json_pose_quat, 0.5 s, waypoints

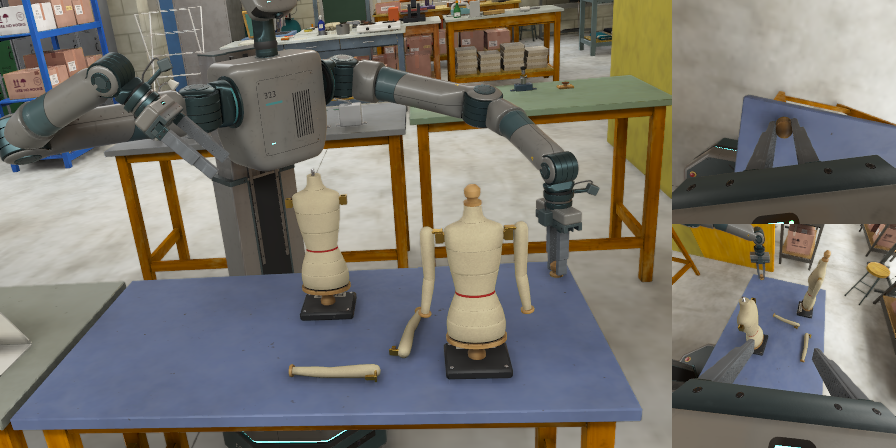R 453 -408 430, 43 51 -74, 77 -64 0, 108. L 764 312 22, 0 0 -100, 91 -41 0, 28. Base. Camera 1615 -989 759, -75 56 -36, 62 77 -10
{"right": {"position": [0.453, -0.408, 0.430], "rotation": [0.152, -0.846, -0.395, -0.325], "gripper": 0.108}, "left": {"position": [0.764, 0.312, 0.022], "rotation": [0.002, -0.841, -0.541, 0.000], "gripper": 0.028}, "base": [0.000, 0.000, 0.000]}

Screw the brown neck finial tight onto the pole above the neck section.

{"right": {"rotation": [0.152, -0.845, -0.396, -0.326]}, "left": {"position": [0.752, 0.293, 0.104], "rotation": [0.000, -0.843, -0.538, 0.000], "gripper": 0.000}}
